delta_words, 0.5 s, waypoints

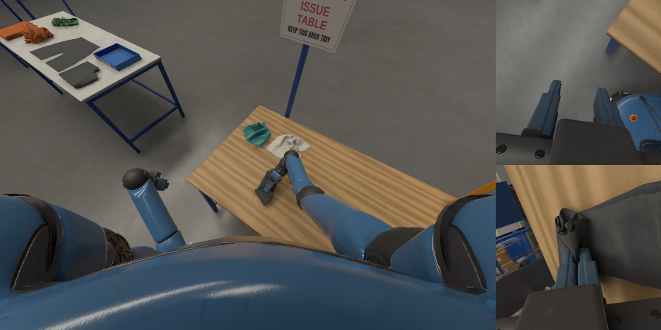R 106 862 339, -53 67 -53, 47 74 48, 7. L -403 706 304, -15 93 32, 97 21 -15, 42. Base. Head 0 60. Camera 898, 0 87 50, 100 0 0

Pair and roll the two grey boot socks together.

R right 11 up 19 away 12 tipaway 4 tipright 4 open 17 L right 0 B500500500 E500499
